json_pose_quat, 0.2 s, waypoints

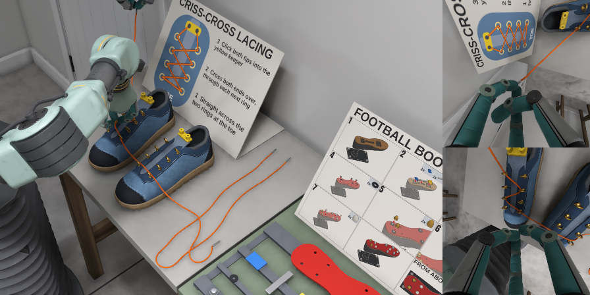R 464 33 168, -9 33 -94, 25 -90 -35, 3, tips 0 -1 140, 12 6 147, -12 6 147. L 562 245 332, 24 43 -87, -43 -76 -49, 10, tips 0 -28 100, 5 -2 144, -5 -3 144. Base. Camera 461 -954 1000, 18 69 -70, 97 -26 0
{"right": {"position": [0.464, 0.033, 0.168], "rotation": [0.174, -0.975, -0.134, 0.024], "gripper": 0.003, "thumb": [0.000, -0.001, 0.140], "index": [0.012, 0.006, 0.147], "middle": [-0.012, 0.006, 0.147]}, "left": {"position": [0.562, 0.245, 0.332], "rotation": [0.247, -0.936, 0.244, -0.063], "gripper": 0.010, "thumb": [0.000, -0.028, 0.100], "index": [0.005, -0.002, 0.144], "middle": [-0.005, -0.003, 0.144]}, "base": [0.000, 0.000, 0.000]}

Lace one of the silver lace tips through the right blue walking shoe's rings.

{"right": {"rotation": [0.175, -0.975, -0.132, 0.023], "gripper": 0.011, "thumb": [0.000, -0.013, 0.143], "middle": [-0.013, 0.006, 0.147]}, "left": {"position": [0.563, 0.244, 0.332], "rotation": [0.245, -0.935, 0.247, -0.066], "gripper": 0.021, "index": [-0.015, -0.002, 0.132], "middle": [0.012, 0.003, 0.133]}, "base": [0.000, 0.001, 0.000]}
